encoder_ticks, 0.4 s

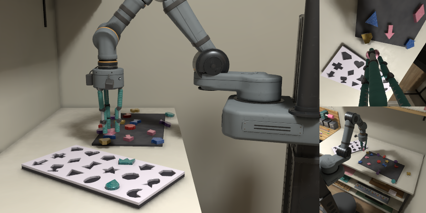R joints 5 -23 26 114 -12 47 26, 531 89 898, -1 0 -100, -36 -93 0, 32. Torso joints 731. Base. Camera 73 1086 1197, 27 -94 -20, -96 -28 0
2104,1789,2344,3350,1913,2578,2348,32,731,0,0,2048

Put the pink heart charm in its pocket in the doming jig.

2010,1821,2398,3265,1907,2609,2591,22,731,0,0,2048
